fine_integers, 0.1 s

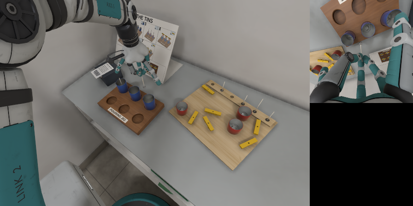R 563 351 195, 4 -1 -100, 96 29 4, 0, tips 0 -6 146, 103 -34 137, 6 7 148, -5 6 147, -104 -34 136. Base. Camera 269 -102 672, 36 49 -80, 70 -71 -12
56285,35150,19508,18500,24901,318,0,0,-636,14590,10347,-3384,13694,606,689,14772,-547,619,14670,-10373,-3352,13622,0,0,0

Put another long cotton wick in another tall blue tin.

53961,37994,19589,18756,24792,203,0,0,-375,14437,10335,-3390,13702,449,381,14598,-411,475,14569,-10343,-3334,13645,-18,0,1
